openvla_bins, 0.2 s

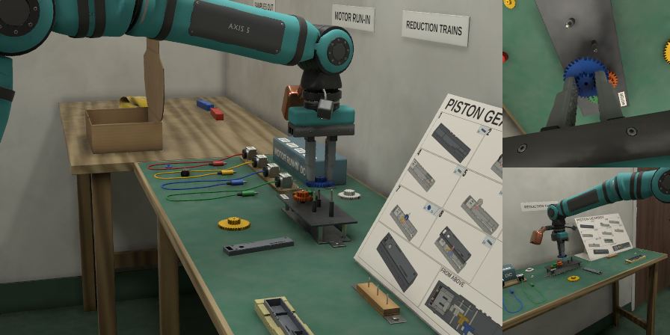R 124 11 1371, 0 97 24, -98 5 -20, 22. Base. Camera 439, 0 -97 -24

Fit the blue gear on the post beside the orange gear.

128 130 128 128 128 128 26 128 128 128
